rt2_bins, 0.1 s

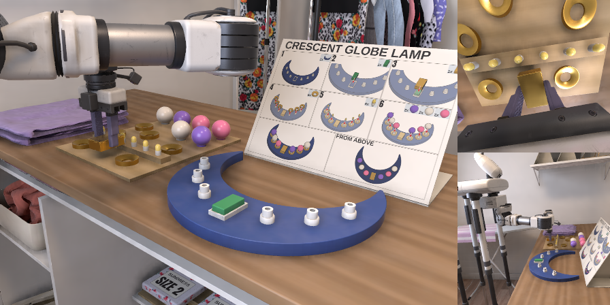R 556 215 47, 0 0 -100, 10 -100 0, 40. Base. Camera 72 -578 337, 71 61 -34, 66 -75 1

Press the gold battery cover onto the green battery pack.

0 127 118 143 128 128 128 254 128 128 128
